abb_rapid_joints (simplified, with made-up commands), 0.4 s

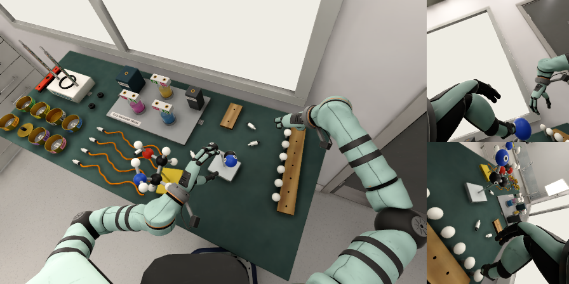R joints 42 65 -25 89 111 -79 -37, 547 -336 152, 30 -14 -94, 30 95 -5, 51, tips 12 8 104, 18 71 105, 3 71 105. L joints 45 26 -59 132 -2 -70 106, 397 -89 246, 47 -71 -52, -67 10 -73, 53, tips 13 -7 104, 18 -72 105, 4 -72 106. Torso joints 290. Base. Camera 148 -155 850, 46 10 -88, -2 -99 -13
T_ROB_R: MoveAbsJ [42.1,65.0,-24.9,89.2,111.5,-78.8,-36.5], v10, fine, tool0;
T_ROB_R: g_MoveTo 50.9;
T_ROB_R: Set_thumb [12.3,7.6,104.1];
T_ROB_R: Set_index [17.8,71.0,105.2];
T_ROB_R: Set_middle [2.9,71.3,104.9];
T_ROB_L: MoveAbsJ [44.6,26.4,-59.0,131.7,-2.3,-69.8,106.3], v10, fine, tool0;
T_ROB_L: g_MoveTo 53.0;
T_ROB_L: Set_thumb [12.5,-6.7,104.4];
T_ROB_L: Set_index [17.5,-72.0,105.5];
T_ROB_L: Set_middle [3.8,-72.5,105.6];
Set_torso [290.0];
Set_base [0.0,0.0,0.0];

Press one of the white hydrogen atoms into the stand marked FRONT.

T_ROB_R: MoveAbsJ [41.5,59.5,-26.7,81.3,104.6,-72.6,-33.4], v150, fine, tool0;
T_ROB_R: g_MoveTo 50.8;
T_ROB_R: Set_thumb [12.6,7.9,104.1];
T_ROB_R: Set_index [18.1,71.1,105.3];
T_ROB_R: Set_middle [3.0,71.7,104.9];
T_ROB_L: MoveAbsJ [31.7,20.1,-63.8,112.2,-51.0,-54.1,130.0], v200, fine, tool0;
T_ROB_L: g_MoveTo 53.2;
T_ROB_L: Set_thumb [12.5,-6.5,104.3];
T_ROB_L: Set_index [17.5,-72.3,105.4];
Set_base [0.0,0.1,0.0];
